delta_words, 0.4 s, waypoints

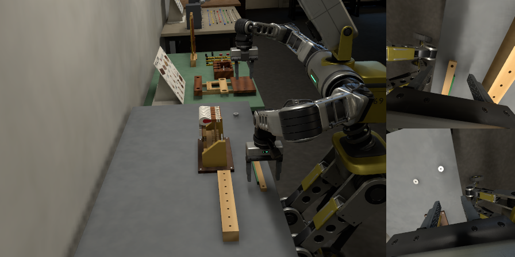R 188 520 1568, 0 100 0, 100 0 -1, 48. L 190 699 1056, 0 100 0, -100 0 0, 82. Base. Camera 1522, -3 43 90, 100 6 0

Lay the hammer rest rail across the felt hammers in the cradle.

R right 0 L left 1 down 23 away 5 close 40 B500500500
